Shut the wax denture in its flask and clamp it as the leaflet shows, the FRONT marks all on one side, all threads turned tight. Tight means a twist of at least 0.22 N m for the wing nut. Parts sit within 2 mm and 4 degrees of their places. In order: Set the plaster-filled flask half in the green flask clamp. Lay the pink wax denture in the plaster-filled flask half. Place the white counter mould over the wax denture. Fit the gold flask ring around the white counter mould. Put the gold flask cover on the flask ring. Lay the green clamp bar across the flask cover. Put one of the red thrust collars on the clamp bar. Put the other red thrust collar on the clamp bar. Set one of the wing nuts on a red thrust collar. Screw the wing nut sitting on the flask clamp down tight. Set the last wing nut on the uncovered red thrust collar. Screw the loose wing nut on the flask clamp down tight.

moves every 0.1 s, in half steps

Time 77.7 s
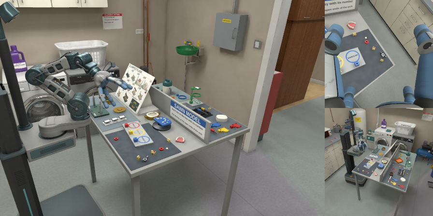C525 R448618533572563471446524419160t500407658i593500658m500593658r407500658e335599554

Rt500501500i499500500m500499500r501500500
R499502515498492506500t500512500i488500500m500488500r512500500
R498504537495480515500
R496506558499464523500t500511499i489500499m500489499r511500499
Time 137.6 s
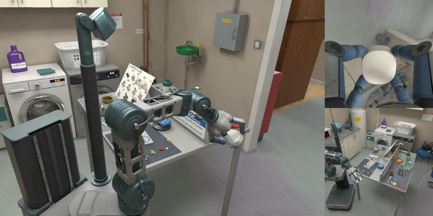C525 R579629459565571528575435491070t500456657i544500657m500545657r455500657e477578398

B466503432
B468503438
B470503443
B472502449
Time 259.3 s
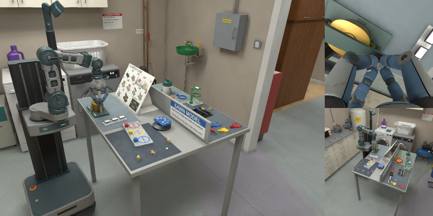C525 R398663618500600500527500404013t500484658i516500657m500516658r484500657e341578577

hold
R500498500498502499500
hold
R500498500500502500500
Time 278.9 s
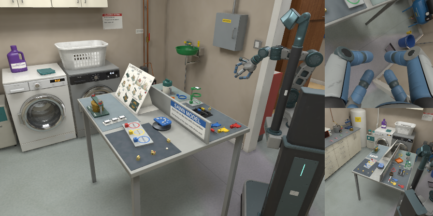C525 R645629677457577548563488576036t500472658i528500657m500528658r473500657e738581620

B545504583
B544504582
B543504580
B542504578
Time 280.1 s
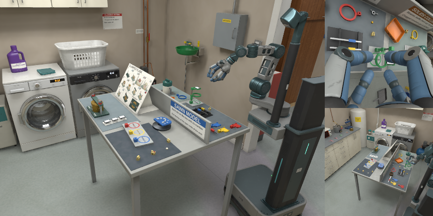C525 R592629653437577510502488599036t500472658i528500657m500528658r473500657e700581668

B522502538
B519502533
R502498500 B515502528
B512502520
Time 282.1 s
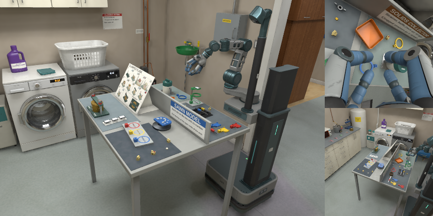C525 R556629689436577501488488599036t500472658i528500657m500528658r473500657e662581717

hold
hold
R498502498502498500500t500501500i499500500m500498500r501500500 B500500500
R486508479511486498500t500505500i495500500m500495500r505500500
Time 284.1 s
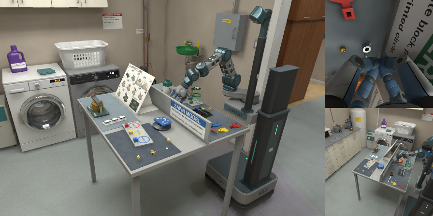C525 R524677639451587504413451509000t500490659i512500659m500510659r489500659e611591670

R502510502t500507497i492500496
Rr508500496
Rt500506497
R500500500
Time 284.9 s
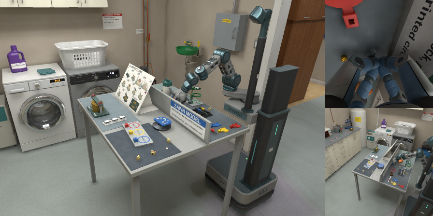C525 R524684639451587505414451509000t500491659i512500659m500510659r488500659e609593668

R502520511
R503508527t500505497
R504506544t500512493i483500490m500482489r517500490
R502506549t500519488i472500482m500471481r527500482
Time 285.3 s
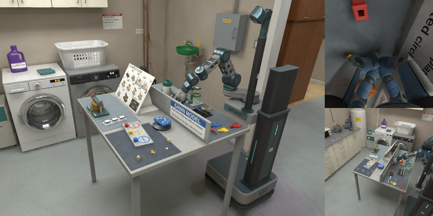C525 R524685644450587505414450509000t500492658i511500658m500509658r489500658e609593671

R502506549t500522486i468500478m500467477r531500478
R504504550r531500479
R504496540502500500500
R502480523r531500479
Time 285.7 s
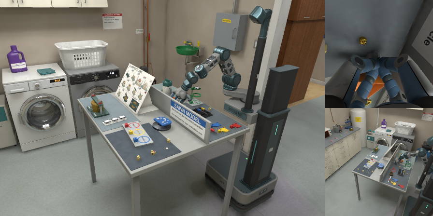C525 R525685653450587505414450509000t500492657i510500658m500508658r490500658e611591677

R499466504500500500500t500522487
R500460500
R500470500
R500486500
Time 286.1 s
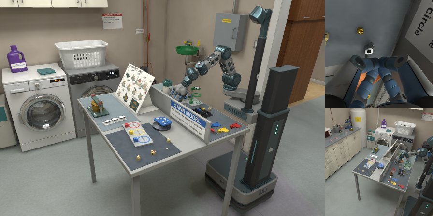C525 R525678653450587505414450509000t500492658i511500658m500508658r490500658e613589679

R500496500
hold
Rt500519488i472500482m500471481r528500482
Rt500513493i481500489m500480488r519500489
Rt500507496i490500495m500489494r510500495
R500492500497504495500t500504497i493500495m500492495r507500495
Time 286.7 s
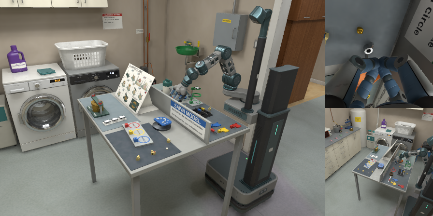C525 R525678653451587505414450509000t500491658i512500658m500509659r489500658e613589679

R500478500495508485500t500495498i502500497m500503497r498500497
R500474502489516471500t500484500i512500499m500514499r487500499
R500482502486526456500t500482500i515500500m500517499r484500500
R500496502486532448500r487500501
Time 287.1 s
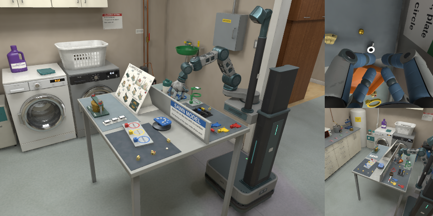C525 R525674653473596503407473526027t500476658i523500657m500522657r477500657e608590678

R498510502486534446500t500495500i507500500r494500500
R499524504491528455500i502500500
R501536506495516473500m500501500
R502534502498506489500t500501500
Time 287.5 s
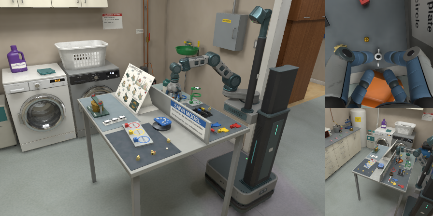C525 R526679654500600500409500542034t500473658i527500657m500527657r473500657e594601676

R502518500i499500500m500499500r501500500
hold
R500500500500500500500t500501500i499500500
R500500500
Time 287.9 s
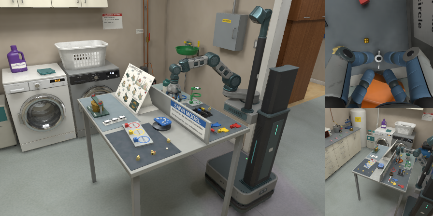C525 R526681653500600500409500542032t500474658i526500657m500526657r474500657e593602676

R500504500
R500518502500502500500
R500534502500504500500
R500542500
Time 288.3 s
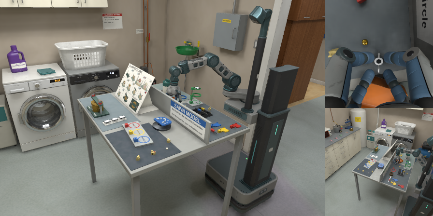C525 R526684654500600500410500543032t500475658i526500657m500526657r474500657e593603676

R500538500
R500522500
hold
hold
Rt500505500i495500500m500496500r504500500
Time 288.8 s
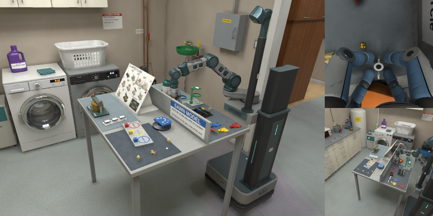C525 R526689654500600500410500543032t500475657i526500657m500526657r474500657e592604676

hold
Rt500505500m500496500r504500500
Rt500505500i495500500m500496500r504500500
Rt500505500i495500500m500496500r504500500
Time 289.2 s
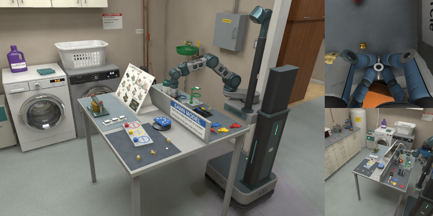C525 R526689653500600500410500543020t500482657i520500657m500521657r479500657e592604676

Rt500505500m500496500r504500500
Rt500505500i495500500m500495500r504500500
Rt500499500i495500500m500501500r505500500
R500504502t500502499i498500499m500497499r502500499
Rt500505497i494500496m500492496r507500496
Rt500509496i490500494m500487494r511500494
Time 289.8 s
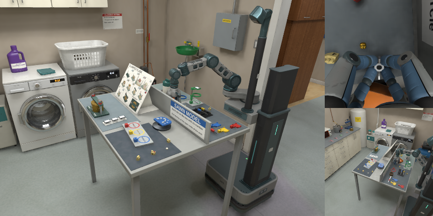C525 R526689654500600500410500543016t500484657i516500658m500519658r482500657e592604676

Ri488500494m500487494r512500494
hold
hold
R502482500
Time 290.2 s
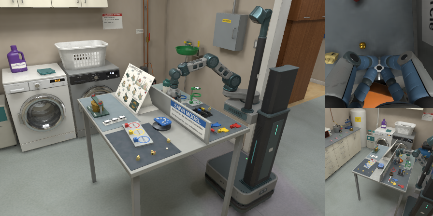C525 R526689654500600500410500543014t500485657i515500657m500518657r483500657e592604676

R502460500
R505432497498498502500
R512418490497496505500
R523410478494492519500
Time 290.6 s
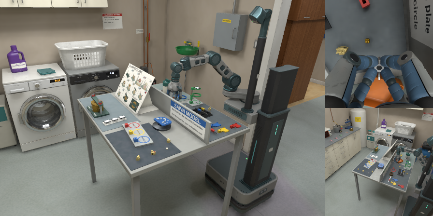C525 R527675652496600498409497542014t500485657i515500657m500518657r483500657e596599677

R535412466489486533500
R547418458487480546500
R554428452487478555500
R562436443489476557500
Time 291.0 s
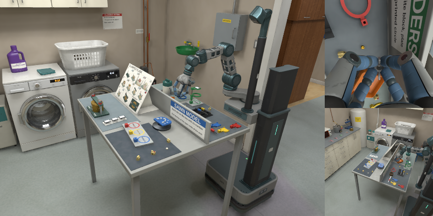C525 R536658642463592487410468530014t500485657i515500657m500518657r483500657e618584684

R565444440492476551500
R565452438496474540500
R564456433501472525500
R565460429504472509500
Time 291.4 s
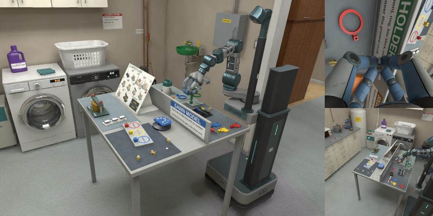C525 R550648628445580476417446514014t500485657i515500657m500518657r483500657e636579691

R565464429506472501500
R565466429504470503500
R565470431500472508500
R554478445499478514500
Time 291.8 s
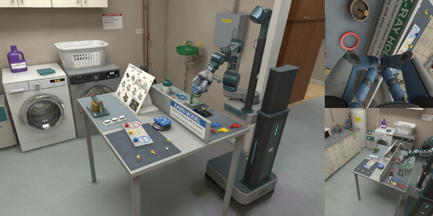C525 R563641613447578466418442496014t500485657i515500657m500518657r483500657e640578691

R539484459499484516500
R521492478500492512500
hold
hold
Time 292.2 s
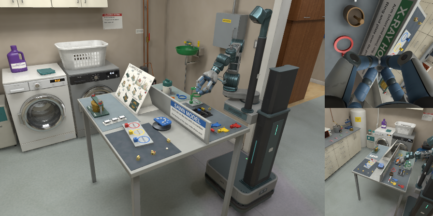C525 R567639609443574464423437492014t500485657i515500657m500518657r483500657e641578692

hold
B497500500
B486500501
B472500502
Ri490501495m499487494r512501494 B459500504
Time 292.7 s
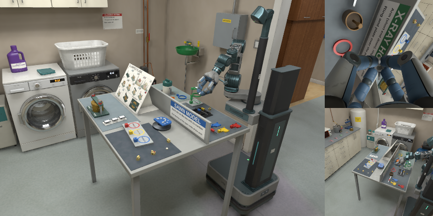C525 R570639604444574463423437492014t500485657i515500657m500518657r483500657e645578687

B450500505
B443500506
B441500505
B442500505
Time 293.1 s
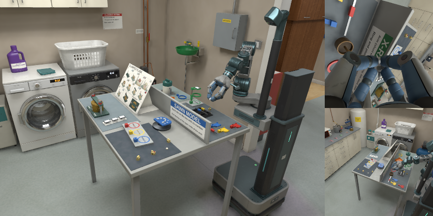C525 R584639582444574463423437491014t500485657i515500657m500518657r483500657e657578666

B448500505
B457500504
B469500503
R499500504 B483500501
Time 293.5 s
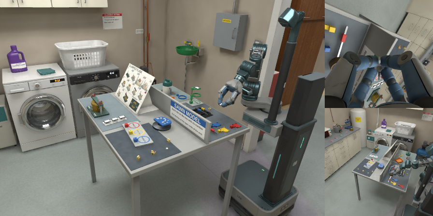C525 R595639564444574462423437490014t500485657i515500657m500518657r483500657e667578649

B495500499
B498500494
B494500486
B489500478
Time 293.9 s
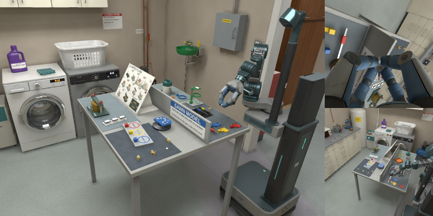C525 R595639564444574463423437491014t500485657i515500657m500518657r483500657e669578648

B486500472
R500500502 B483500466
R500500502i490501495m499487494r512501494 B480501460
Ri490501495m499487494r512501494 B477501454
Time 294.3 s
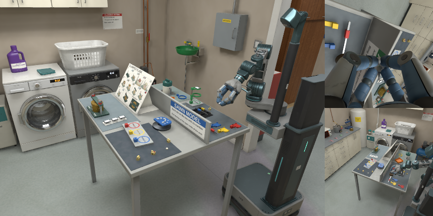C525 R593639570440574469422437499014t500485657i515500657m500518657r483500657e674578646

Ri490501495m499487493r512501494 B474501450
Ri490501495m499487493r512501494 B471501445
R500500500i490501495m499487494r512501494 B468502439
Ri490501495m499487494r512501494 B466502434
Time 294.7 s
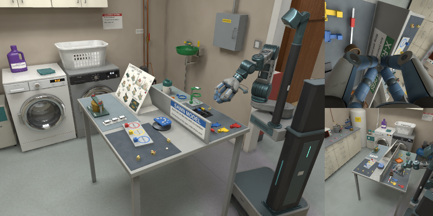C525 R591639581436574479423437512014t500485657i515500657m500518657r483500657e684578642

Ri490501495m499487494r512501494 B464502431
Ri490501495m499487494r512501494 B462502428
R500498500i490501495m499487494r512501494 B460503424
R500498502i490501495m499487494r512501494 B459503421
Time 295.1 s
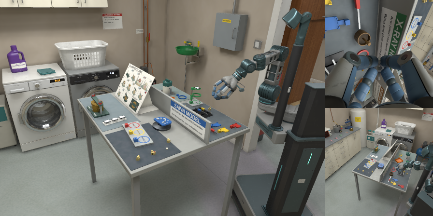C525 R590639595433574494428437528014t500485657i515500657m500518657r483500657e695578634

Ri490501496m499487494r512501494 B458503420
Ri491501496m499487494r512501494 B457503419
Ri490501495m499487494r512501494 B456503417
Ri490501495m498487494r512501494 B456504416
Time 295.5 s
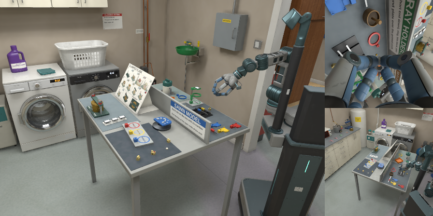C525 R594639611433574511437437546014t500485657i516500657m500518657r483500657e705578622

Ri490501495m498487494r512501494 B457504416
Ri490501495m498487494r512501494 B457504418
Ri490501495m498487494r512501494 B457503421
Ri490501495m498487494r512501494 B458503422
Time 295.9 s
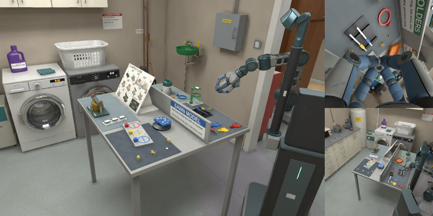C525 R601639624438574525449437559014t500485657i515500657m500518657r483500657e712578608

Ri490501495m498487494r512501494 B460503423
Ri490501495m498487493r512501494 B461503425
R500500500i490501495m498487493r512501494 B463503430
Ri490501495m498487493r512501494 B465503434
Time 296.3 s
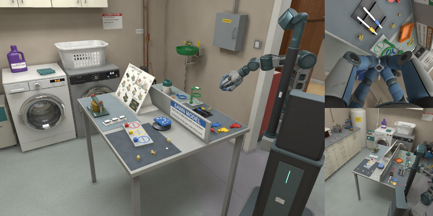C525 R612639636446574541466437570014t500485657i515500657m500518657r483500657e715578594

Ri490501495m498487494r512501494 B467503438
Ri490501495m498487494r512501494 B469502443
Ri490501495m498487494r512501494 B472502449
Ri490501495m498487494r512501494 B475502454
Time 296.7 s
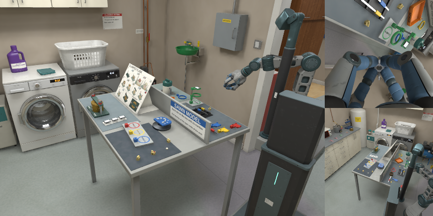C525 R621639643455574550479437575014t500485657i515500657m500518657r483500657e715578583

R500500500i490501495m498487494r512501494 B478502458
Ri490501495m498487494r512501494 B481502465
Rt500507497i490501495m498487494r512501494 B485501471
Ri490501495m498487494r512501494 B488501478
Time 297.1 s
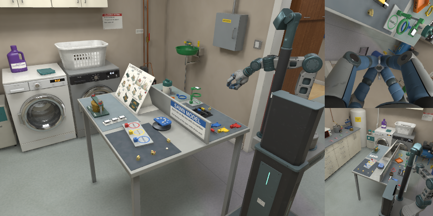C525 R627639646460574555488437577014t500485657i515500657m500518657r483500657e713578576

R500500500i490501495m498487494r512501494 B491501483
R499500498i490501495m498487494r512501494 B495501488
Ri490501495m498487494r512501494
Ri490501495m498487494r512501494
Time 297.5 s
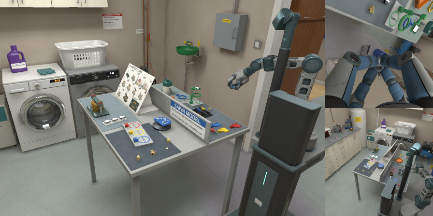C525 R628639646462574556490437577014t500485657i515500657m500518657r483500657e713578574

Ri490501495m498487494r512501494
Ri490501495m498487494r512501494
Ri490501495m498487494r512501494
Ri490501495m498487494r512501494
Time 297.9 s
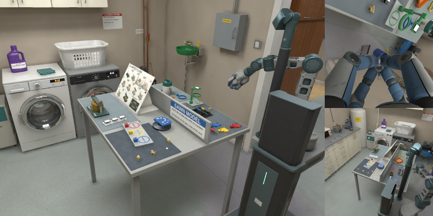C525 R629639647462574556490437577014t500485657i515500657m500518657r483500657e713578574

Ri490501495m498487494r512501494
Ri490501495m498487494r512501494
Ri490501495m498487494r512501494
Ri490501495m498487493r512501494
Ri490501495m498487493r512501494 B500500500
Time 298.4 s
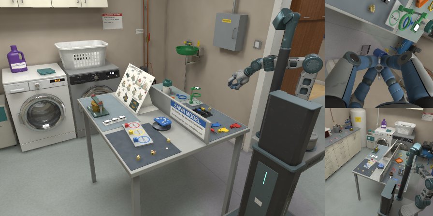C525 R629639647462574556491437577014t500485657i515500657m500518657r483500657e713578574

Ri490501495m498487494r512501494 B499500500
Ri490501495m498487494r512501494 B495500500
Ri490501495m498487494r512501494 B489500501
Ri490501495m498487494r512501494 B483500502
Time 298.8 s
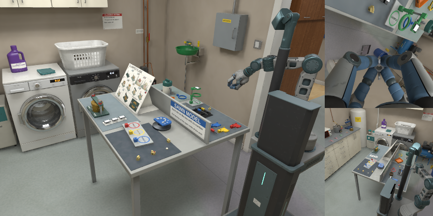C525 R627639646463574556491437577014t500485657i515500657m500518657r483500657e711578572

Ri490501495m498487494r512501494 B478500505
Ri490501495m498487494r512501494 B473500506
Ri490501495m498487494r512501494 B468499507
Ri490501495m498487494r512501494 B464499507
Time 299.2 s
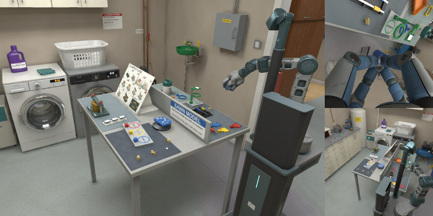C525 R617639639463574556491437577014t500485657i515500657m500518657r483500657e702578566

Ri490501495m498487494r512501494 B459499506
Ri490501495m498487494r512501494 B454499505
Ri490501495m498487494r512501494 B450499505
Ri490501495m498487494r512501494 B446499504
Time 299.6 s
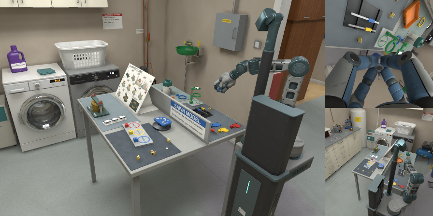C525 R598639628463574556491437577014t500485657i515500657m500518657r483500657e685578556

Ri490501495m498487494r512501494 B443498503
Ri490501495m498487493r512501494 B440498503
Ri490501495m498487493r512501494 B436498501
Ri490501495m498487494r512501494 B433499498
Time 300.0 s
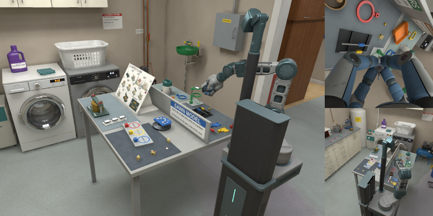C525 R578639615462574556490437577014t500485657i515500657m500518657r483500657e662578542

Ri490501495m498487494r512501494 B432499498
Ri490501495m498487494r512501494 B430499498
Ri490501495m498487494r512501494 B428499498
Ri490501495m498487494r512501494 B427499498
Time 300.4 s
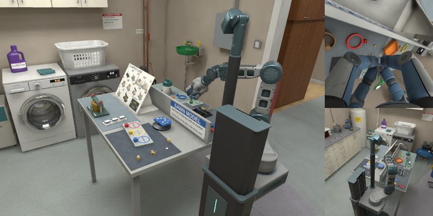C525 R548639596462574556490437577014t500485657i515500657m500518657r483500657e636578525

Ri490501495m498487494r512501494 B427499498
Ri490501495m498487494r512501494 B427500498
Ri490501495m498487494r512501494 B427500497
Ri490501495m498487494r512501494 B427500499
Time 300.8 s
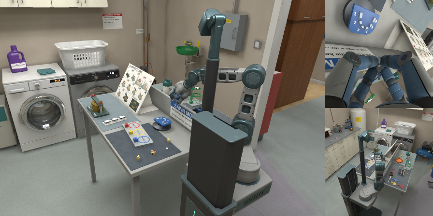C525 R521639579462574556491437577014t500485657i515500657m500518657r483500657e609578508

Ri490501495m498487494r512501494 B428500500
Ri490501495m498487494r512501494 B430500500
Ri490501495m498487494r512501494 B432500500
Ri490501495m498487494r512501494 B433500500
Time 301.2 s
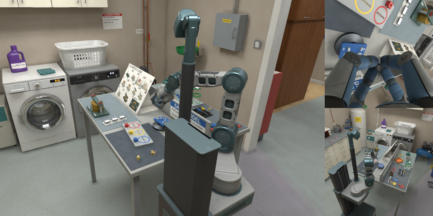C525 R498639564462574556491437577014t500485657i515500657m500518657r483500657e583578491

Ri490501495m498487494r512501494 B436500500
Ri490501495m498487494r512501494 B439500500
Ri490501495m498487494r512501494 B442500500
Ri490501495m498487493r512501494 B445500500
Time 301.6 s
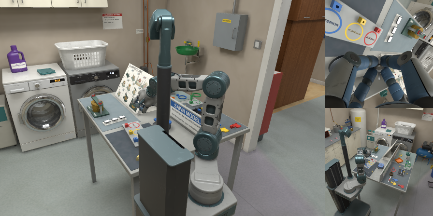C525 R473639548462574556490437577014t500485657i515500657m500518657r483500657e559578477

Ri490501495m498487493r512501494 B450500500
Ri490501495m498487494r512501494 B454500500
Ri490501495m498487494r512501494 B458500500
Ri490501495m498487494r512501494 B462500500
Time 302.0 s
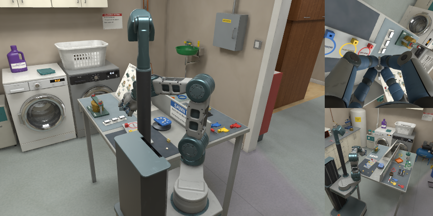C525 R456639537463574556490437577014t500485657i515500657m500518657r483500657e542578466

Ri490501495m498487494r512501494 B467500500
Ri490501495m498487494r512501494 B473500500
Ri490501495m498487494r512501494 B478500500
Ri490501495m498487494r512501494 B483500500
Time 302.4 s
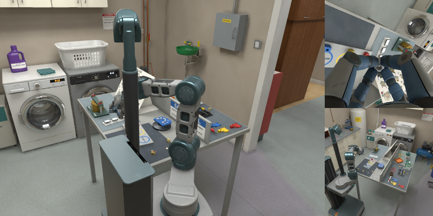C525 R447639532463574556491437577014t500485657i515500657m500518657r483500657e531578459

Ri490501495m498487494r512501494 B488500500
Ri490501495m498487494r512501494 B493500500
Ri490501495m498487494r512501494 B497500499
Ri490501495m498487494r512501494 B497500495
